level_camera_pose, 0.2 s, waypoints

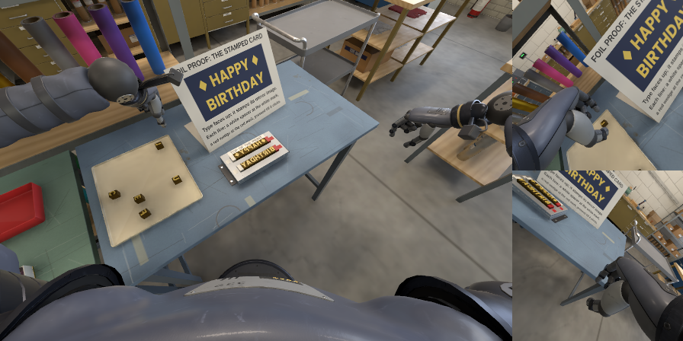R 456 468 407, -3 100 4, -62 -5 79, 21, tips 15 22 125, 15 72 126, 7 43 74, -10 40 66, -21 39 59. L -275 402 432, -2 100 4, 31 5 -95, 21, tips 15 -22 124, 15 -72 125, 6 -43 74, -10 -40 66, -21 -39 60. Base. Camera 601, 0 85 52, 100 0 0
R614617352497600504438495579021t500500500i500500500m500500500r500500500l500500500 L431600358498600504531505405021t500500500i500500500m500500500r500500500l500500500 B500500500

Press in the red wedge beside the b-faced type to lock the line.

R614617352497600504438495578021m499500500r500500499 L429600358498600504531505405021r500499499
